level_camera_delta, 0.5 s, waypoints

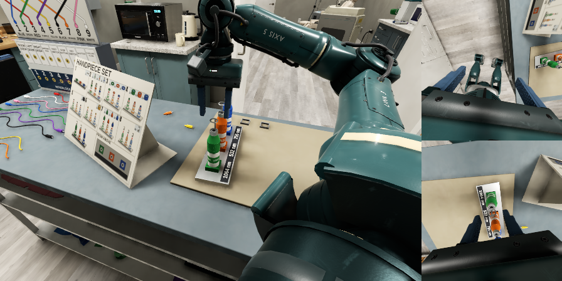R 9 238 420, -1 100 0, -98 -1 20, 48. L -241 54 129, 0 100 0, 68 0 73, 110. Base. Head -47 38. Camera 455, 0 62 79, 100 0 0

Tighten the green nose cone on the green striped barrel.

R499588498 L500500500 B500500500
